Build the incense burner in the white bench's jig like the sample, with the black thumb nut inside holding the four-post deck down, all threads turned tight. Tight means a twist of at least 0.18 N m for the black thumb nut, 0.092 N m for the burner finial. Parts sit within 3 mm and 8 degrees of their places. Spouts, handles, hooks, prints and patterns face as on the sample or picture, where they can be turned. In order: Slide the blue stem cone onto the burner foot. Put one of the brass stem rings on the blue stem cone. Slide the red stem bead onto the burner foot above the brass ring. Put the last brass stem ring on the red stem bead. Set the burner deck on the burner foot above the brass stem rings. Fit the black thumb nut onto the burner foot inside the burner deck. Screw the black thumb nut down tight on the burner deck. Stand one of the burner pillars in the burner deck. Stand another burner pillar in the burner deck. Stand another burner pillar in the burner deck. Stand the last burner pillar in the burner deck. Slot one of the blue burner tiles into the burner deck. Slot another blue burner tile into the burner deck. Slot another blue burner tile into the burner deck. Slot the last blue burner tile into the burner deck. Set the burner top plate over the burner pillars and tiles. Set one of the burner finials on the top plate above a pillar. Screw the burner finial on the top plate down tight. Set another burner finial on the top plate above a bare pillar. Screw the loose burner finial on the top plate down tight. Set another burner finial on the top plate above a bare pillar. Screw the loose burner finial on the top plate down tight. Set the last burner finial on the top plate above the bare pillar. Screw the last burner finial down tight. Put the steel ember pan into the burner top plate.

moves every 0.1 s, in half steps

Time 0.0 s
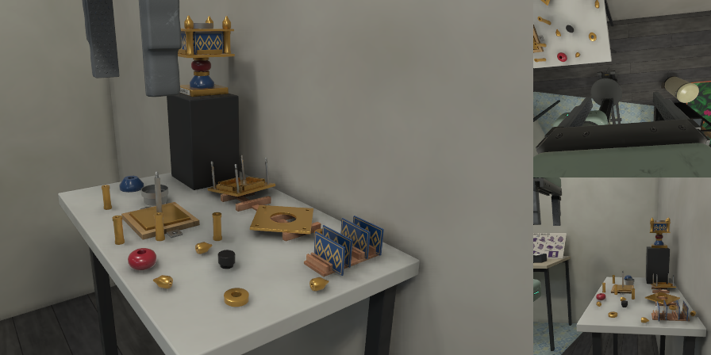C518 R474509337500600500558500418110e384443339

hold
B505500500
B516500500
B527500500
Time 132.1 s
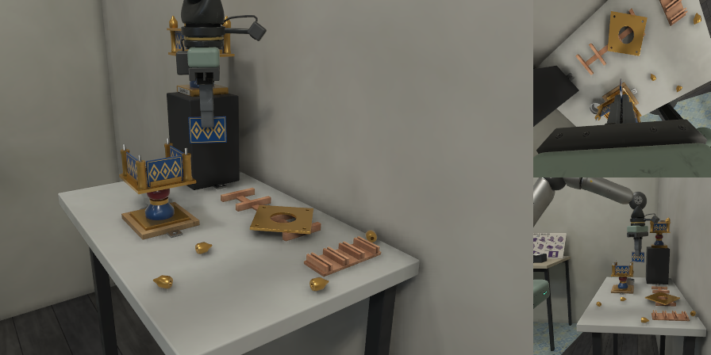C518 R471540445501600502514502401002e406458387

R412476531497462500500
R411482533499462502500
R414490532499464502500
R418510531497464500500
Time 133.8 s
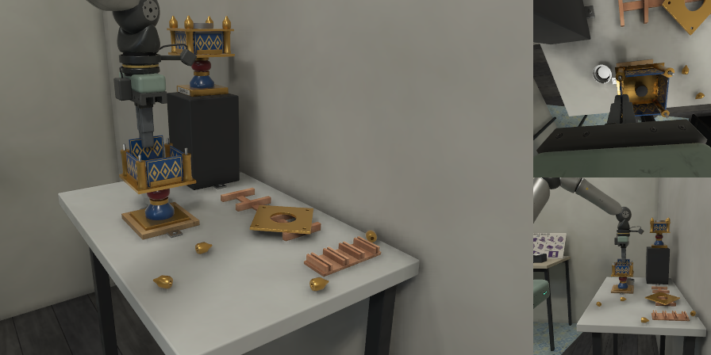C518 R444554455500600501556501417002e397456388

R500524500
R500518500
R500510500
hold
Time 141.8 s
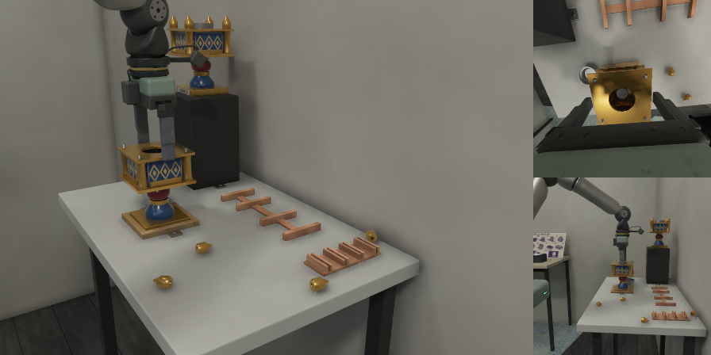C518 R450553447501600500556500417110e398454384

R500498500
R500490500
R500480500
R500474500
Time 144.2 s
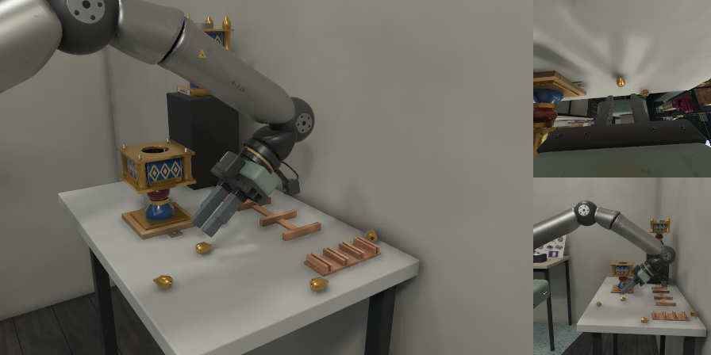C518 R473577417438565457556500417030e441496399

R500520500
R500506500
hold
hold
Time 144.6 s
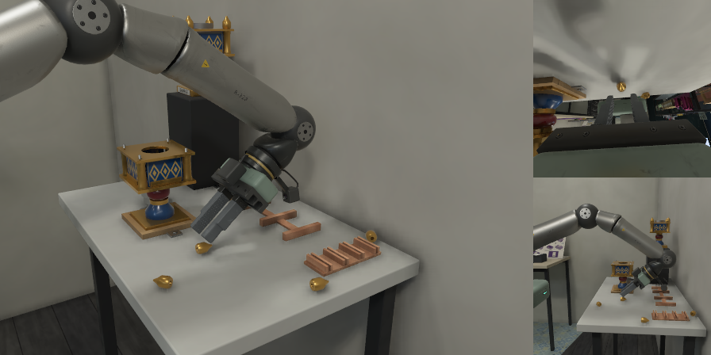C518 R473579417437564457556500417030e442499400

R500514500
R500526500
R500528500500498500500
R500522500
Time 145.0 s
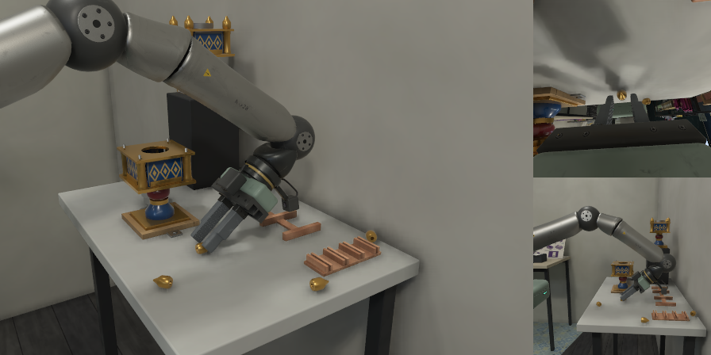C518 R473583417437564456557500418030e443501401

R500514500
hold
hold
R500498500500500500470
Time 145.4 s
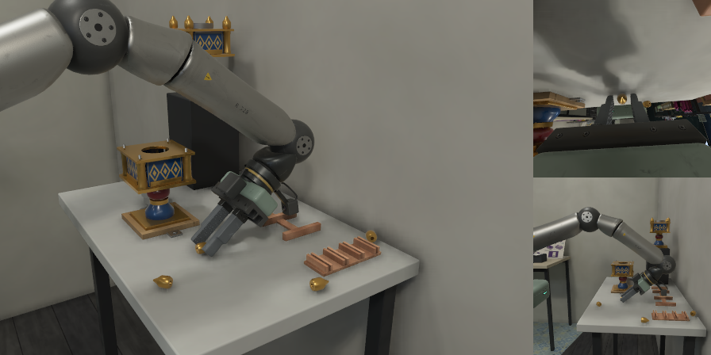C518 R473585417437564456557500418027e443502401

hold
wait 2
R500498500
R502488501503498497500
R502478501508496494500
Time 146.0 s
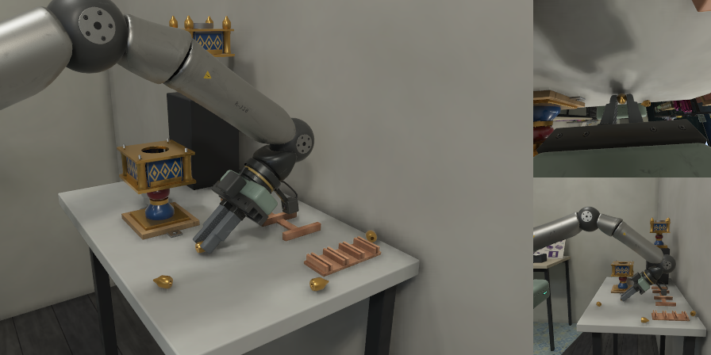C518 R473583417438565456558500418017e442501401

R500472503516494490500
R502472504524490486500
R503470505527488483500
R503470505528488482500
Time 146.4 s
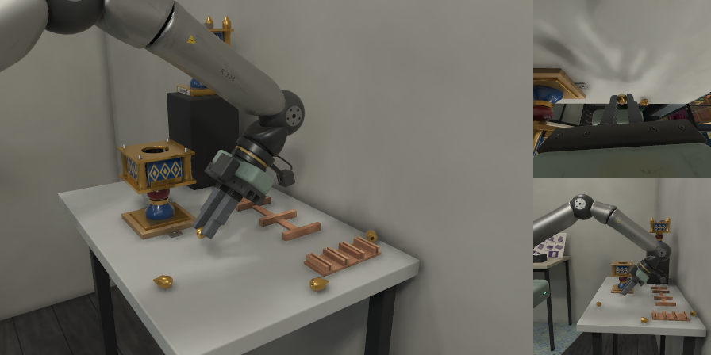C518 R473577417448577464563507423017e437488397

R504468508528486482500
R504466508528486482500e460438473
R501468511528488482500
R500468513528488482500
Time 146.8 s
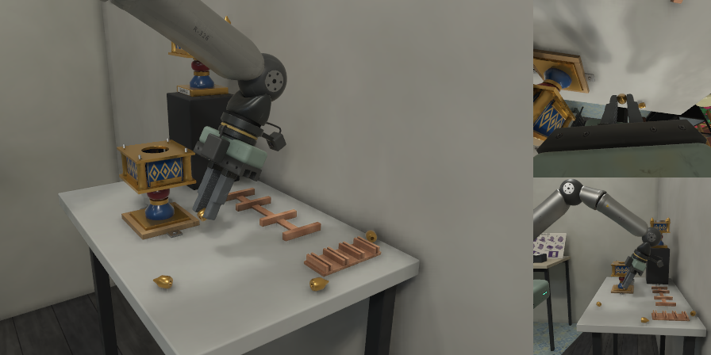C518 R474570419462590478572513432017e429474390

R500466513528486482500
R497468516528486482500
R496468517528488482500
R496468517530488483500
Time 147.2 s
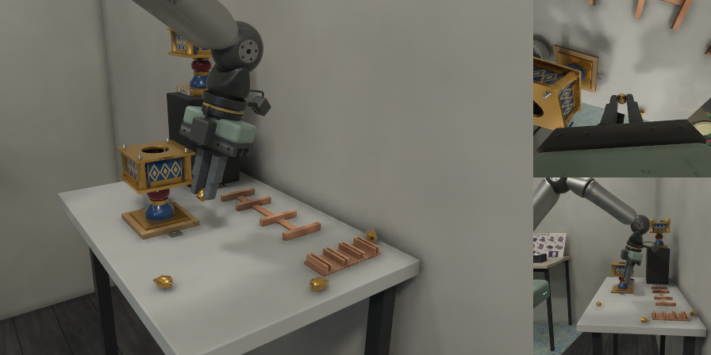C518 R473563423477597495581516443017e421463382

R493468521530486483500
R492470522528486482500
R491470526528488482500
R491472526528488482500
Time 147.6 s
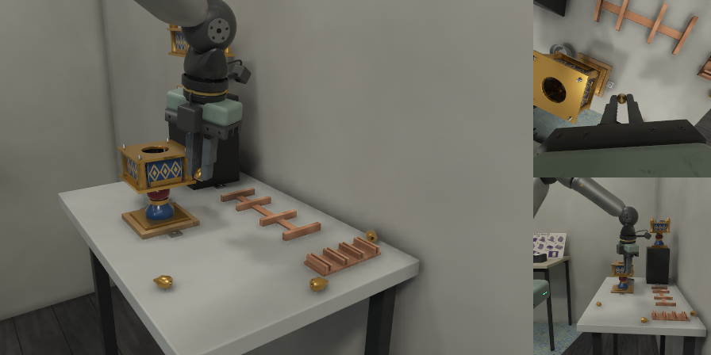C518 R472557428490598515588515455017e413455373

R488474527530488483500
R486476530530486483500
R486476533528486482500
R485476534528488482500
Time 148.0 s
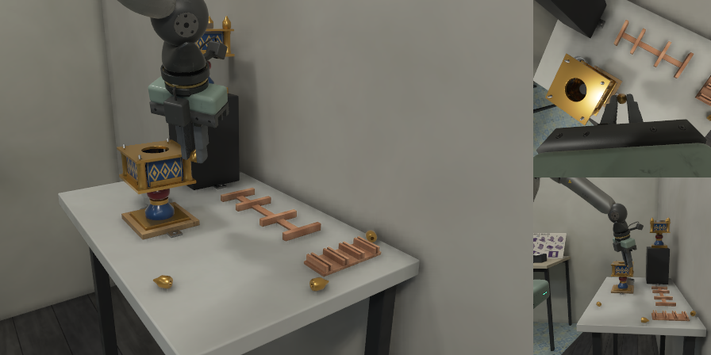C518 R469551434501593536594511468017e407450365

R485478531530488483500
R483478530530486483500
R482482532528486482500
R483488530527488483500
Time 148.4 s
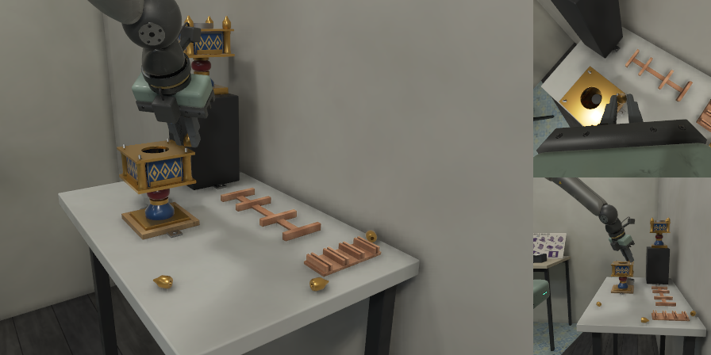C518 R465547441508583555598504479017e404447359

R491502521519492490500
R496512507511496493500
R497510503505498497500
hold
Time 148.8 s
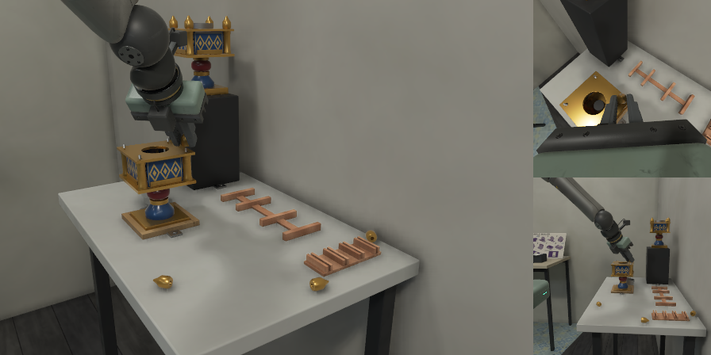C518 R464548444511576564599500483017e405448357

hold
hold
R503508500
R503516500
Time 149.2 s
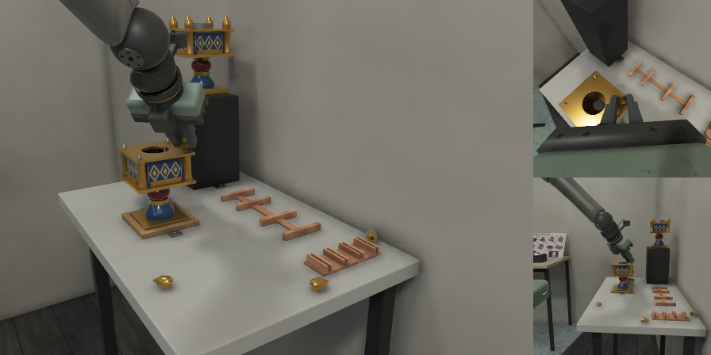C518 R464549444511576564599500483017e406448358

R500512500
R500504500
R500502500
hold
R500502500500500500510
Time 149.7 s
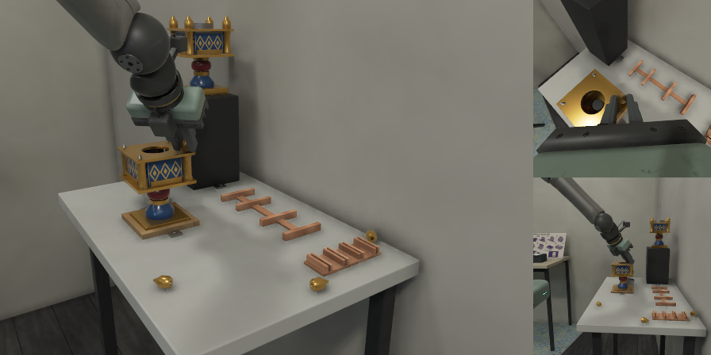C518 R464550444511576564599500483017e407448358

R500502500500500500508
hold
hold
R500500500497500500500
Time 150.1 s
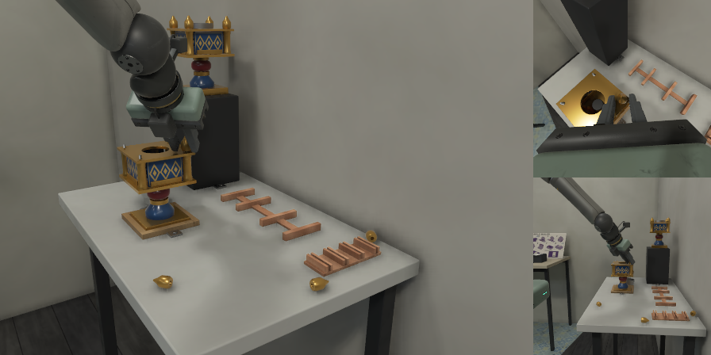C518 R464550444511576564599500483025e407448358

R499500502485500503500
R499500502472500506500
R499500502464500506500
R501500498462500505500
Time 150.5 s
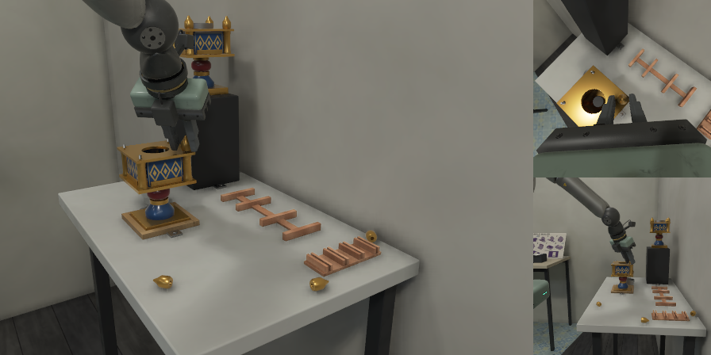C518 R464550444508588546599500483025e405449363

R503500500462500505500
R501502498464500506500
R500502500464500506500
R500502500464500506500
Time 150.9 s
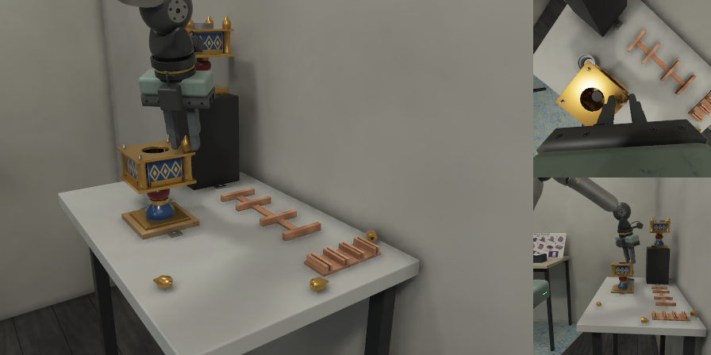C518 R464550444503598520599500484025e406452373

R500502500462500505500
R500502500465500505500
R500500500479502503500
hold
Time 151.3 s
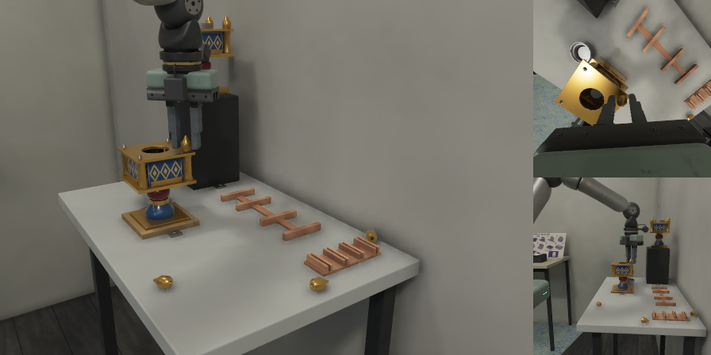C518 R464550444500600500598500483025e408457382

hold
hold
R499500502500498500476
hold
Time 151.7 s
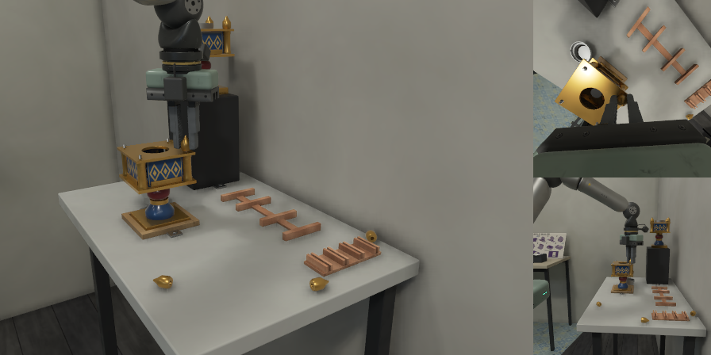C518 R464550444500600500599500483017e408457382

R500500500
hold
R500500500500508500500
R500500500500542500500
R500502500500580500500
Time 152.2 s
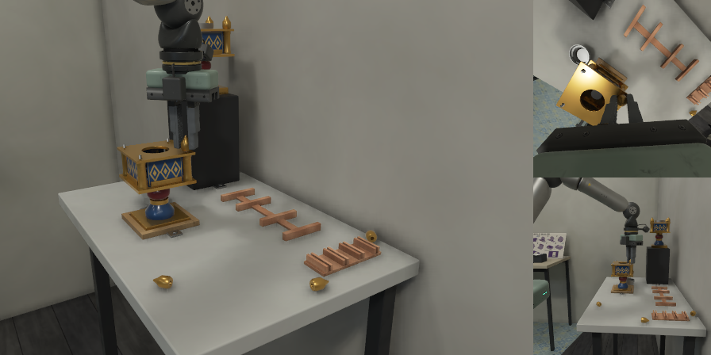C518 R464550444500600500595500470017e407457383

R500502500500596500500
R500502500500600500500
R500502500500600500500e480502518
R500502500500600500500
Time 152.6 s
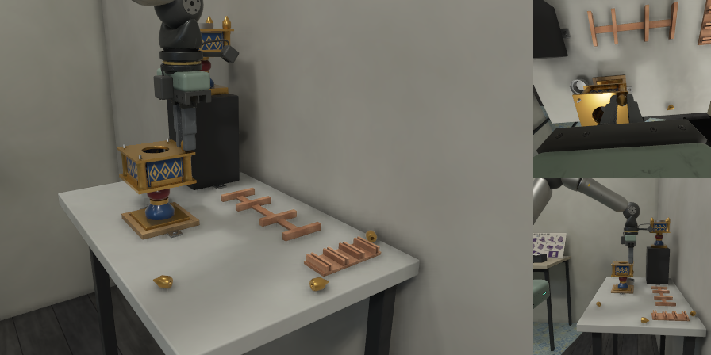C518 R464550444500600500550500413017e404457386

R500502500500600500500
R500502500502600501500
R500502500500600500500
R500502500500600500500
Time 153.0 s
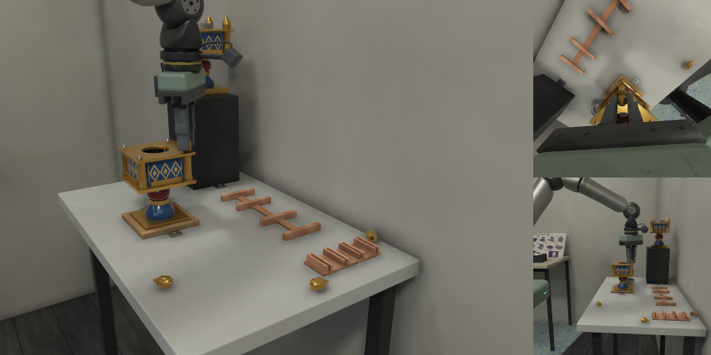C518 R464550444500600500476500403017e401458389

R500502500500600500500
R500502500500600500500
R500502500500600500500e478508521
R500502500500600500500
